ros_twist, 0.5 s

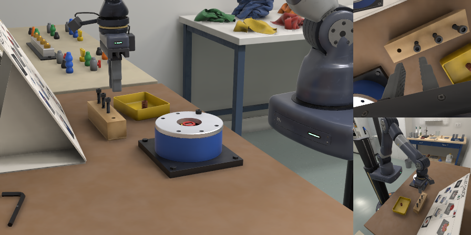R 518 -202 975, 0 0 -100, -26 -97 0, 25. Base. Camera 1043 947 1329, -48 -81 -33, -86 51 0

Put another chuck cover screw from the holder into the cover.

twist: {linear: {x: 0.021, y: -0.030, z: -0.007}, angular: {x: 0.00, y: 0.00, z: 0.27}}
gripper: {position: 0.027}
cmd_vel: {linear: {x: 0.000, y: 0.000}, angular: {z: 0.000}}
